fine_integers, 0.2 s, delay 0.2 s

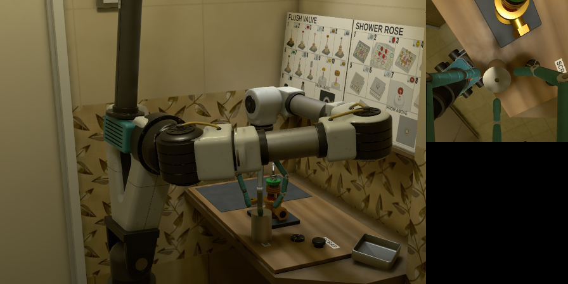R 375 -35 105, 0 0 -100, 36 -93 0, 68, tips 0 -40 194, 35 20 194, -35 20 194. Camera -503 -1278 727, 49 83 -27, 86 -51 -2
37518,-3510,10526,-30876,-5772,-1,6808,0,-4031,19418,3526,1997,19418,-3513,2015,19412

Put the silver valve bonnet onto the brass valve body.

37499,-3478,5435,-30865,-5773,-8,6790,0,-3996,19453,3523,1984,19426,-3542,2063,19417
